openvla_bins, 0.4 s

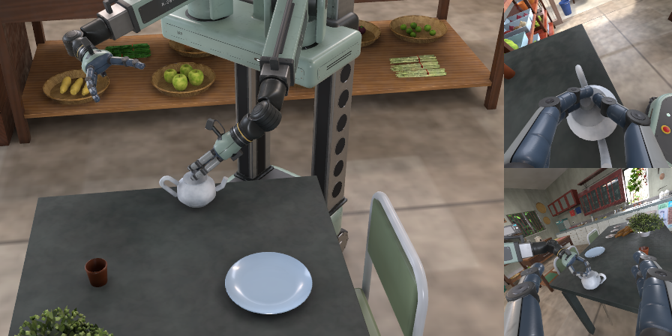R -358 -234 1856, 61 51 -61, -77 57 -29, 126, tips 0 -75 146, 12 74 147, -12 74 147. L -149 5 1826, -76 55 36, 19 -35 92, 7, tips 0 15 145, 12 -1 144, -12 -18 147. Camera 1149, -1 -82 -58

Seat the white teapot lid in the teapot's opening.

128 128 128 128 128 128 255 128 128 128 128 128 128 128 128 128 128 128 128 128 128 128 31 128 137 130 128 124 128 128 117 130
